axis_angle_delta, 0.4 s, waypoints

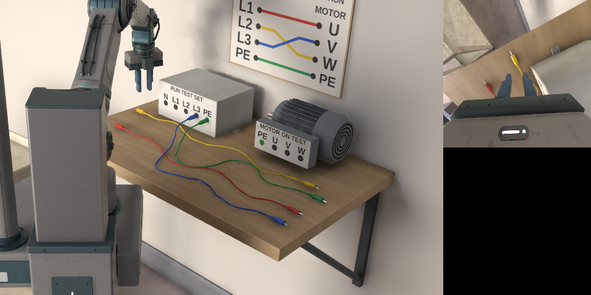R 704 -122 100, 7 -1 -100, 38 -92 4, 24. Base. Camera -1280 -162 863, 89 -10 -44, -8 -100 5

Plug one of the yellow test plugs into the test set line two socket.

position: 1.9 0.8 -5.2; rotation: -0.01 0.19 0.98 16.8
base: 0.0 0.0 0.0
